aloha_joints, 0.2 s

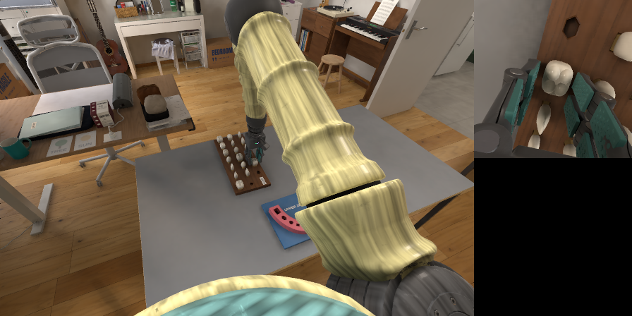R joints 115 10 -20 91 30 -28 -34, 740 -491 51, -1 0 -100, 19 98 0, 42. Torso joints 740. Base. Head -30 45. Camera 122 -43 811, 61 -35 -71, -50 -87 0
[2.007, 0.174, -0.347, 1.581, 0.526, -0.496, -0.591, 0.37, 0.740, 0.000, 0.000, 0.000, -0.523, 0.784]

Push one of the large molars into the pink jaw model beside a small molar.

[2.004, 0.176, -0.345, 1.582, 0.529, -0.491, -0.595, 0.37, 0.739, 0.000, 0.000, 0.000, -0.525, 0.784]
